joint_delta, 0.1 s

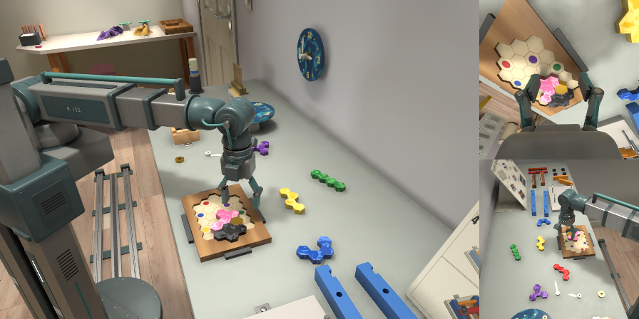R joints 82 92 73 73 0 -91 86, 133 -601 967, 0 0 -100, 20 -98 0, 69. Torso joints 687. Base. Camera -442 -978 1497, 72 47 -51, 52 -85 -5

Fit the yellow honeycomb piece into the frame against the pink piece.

R469499529529502499682500 B500500500
